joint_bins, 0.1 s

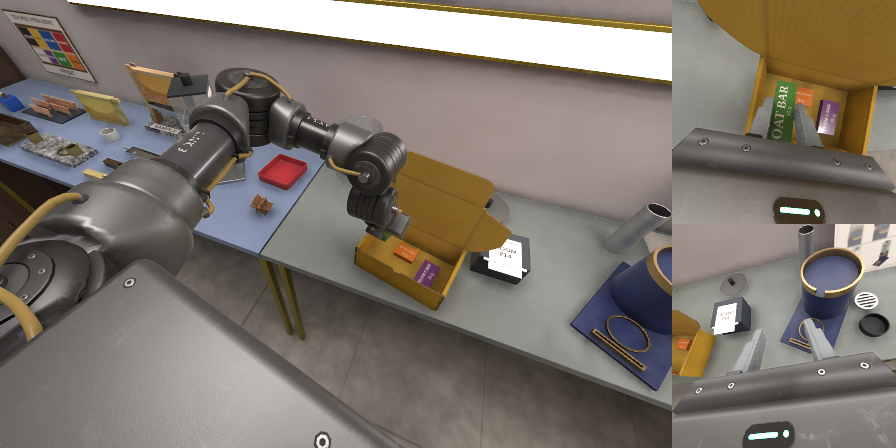R joints 49 71 -47 129 -50 -38 -70, 554 -357 243, 80 17 -58, 21 -98 0, 54. L joints 88 28 -101 115 -76 -40 -7, 559 170 140, 54 -3 -84, -5 -100 0, 30. Torso joints 771. Base. Camera 116 41 664, 55 35 -76, 54 -84 0

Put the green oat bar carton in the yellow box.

127 128 128 128 129 128 127 126 124 127 125 117 137 133 116 67 128 128 128 128
